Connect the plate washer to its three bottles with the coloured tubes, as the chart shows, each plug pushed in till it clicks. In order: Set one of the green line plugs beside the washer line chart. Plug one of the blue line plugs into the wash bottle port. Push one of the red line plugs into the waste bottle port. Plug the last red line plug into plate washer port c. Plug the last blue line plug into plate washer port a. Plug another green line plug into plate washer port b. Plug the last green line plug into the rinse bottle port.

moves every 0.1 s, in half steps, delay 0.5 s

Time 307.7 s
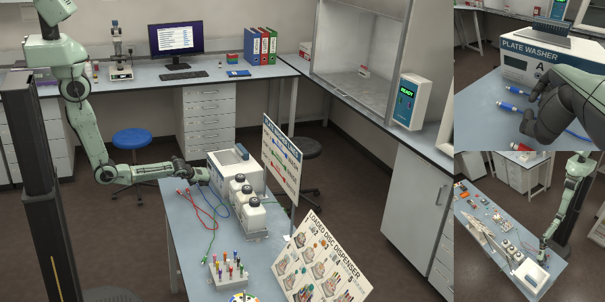C528 R461798721487589544591493540007t522539629i524575631m508553589r486549580e366736646

R497506518
hold
hold
hold
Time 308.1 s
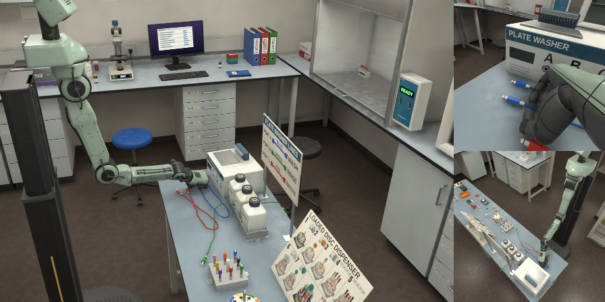C528 R459804724487589544591493540007t522539629i524575631m508553589r486549580e366736647

Rt500501501i500497500
R498502502t500503501i500495500
hold
Rt500503500i501495500
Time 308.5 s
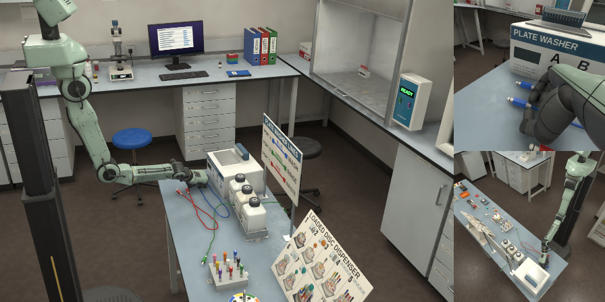C528 R459805728488589544591493540006t522539628i524575631m508553589r486549580e367735648

Rt500503500i501495500
Ri501495500
Rt500499500i500499499
Rt500504497i501495496m500500499r500500498
Rt501511495i502489493m500500496r500500496
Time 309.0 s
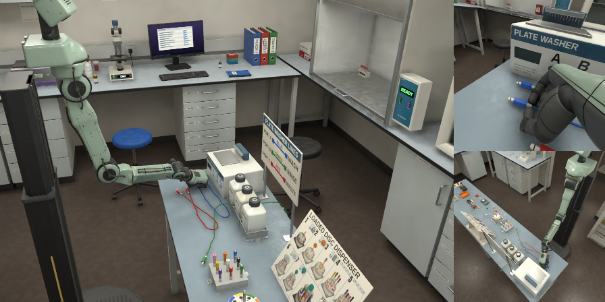C528 R459805728488589544591493540001t522542629i524571631m508553589r486549580e367735648

Rt502514493i503486492
Rt501509496i502490495m500500496r500500497
Rt500505498i501495498m500500496r500500497
R494488498m500500496r500500497
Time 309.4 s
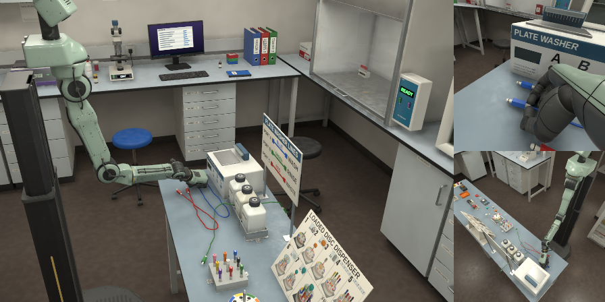C528 R459805728488589544591493540000t523543629i525567632m508553589r486549580e367735648

R482468493i500494498m500500496r500501497
R477444484498502498500i501494497m500500496r500501497
R476422472492500495500t501507497i502493496r500501497
R493416455485498491500t501509496i502491495m500500497r500501497
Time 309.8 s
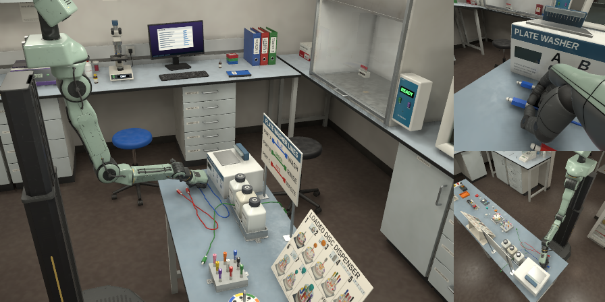C528 R459806728488589544591493540000t523545627i525565630m508553585r486549576e367735648

R523422437475498484500t501510495i502490495m500501497
R543430429469500480500t501511494i501489494r500501498
R552432426467500480500t501513494i501487493r500501499
R552436426467498480500t501514493i502486492r500501499
